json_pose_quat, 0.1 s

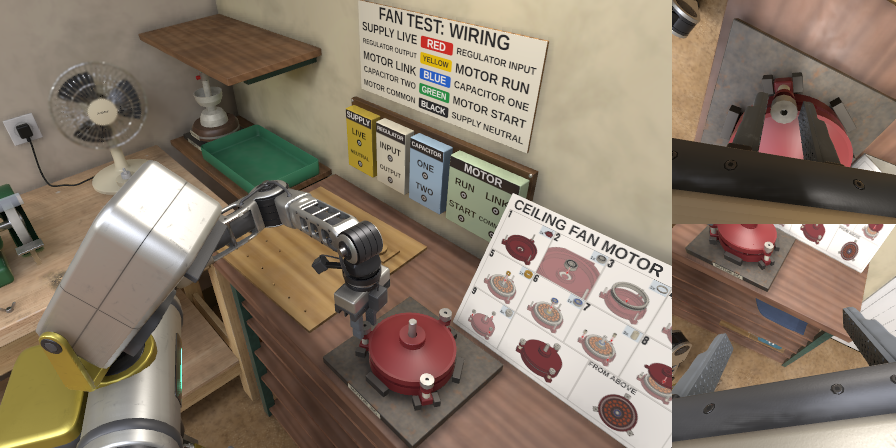R 269 -259 263, 66 46 -59, 74 -52 42, 110. L 429 121 87, 0 0 -100, 79 61 0, 32. Base. Camera 267 -515 831, 15 78 -60, 97 -24 -7
{"right": {"position": [0.269, -0.259, 0.263], "rotation": [0.015, -0.746, -0.490, -0.451], "gripper": 0.110}, "left": {"position": [0.429, 0.121, 0.087], "rotation": [0.001, 0.442, 0.897, 0.001], "gripper": 0.032}, "base": [0.000, 0.000, 0.000]}

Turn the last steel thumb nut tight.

{"left": {"position": [0.429, 0.120, 0.088], "rotation": [0.001, 0.393, 0.920, 0.001]}}
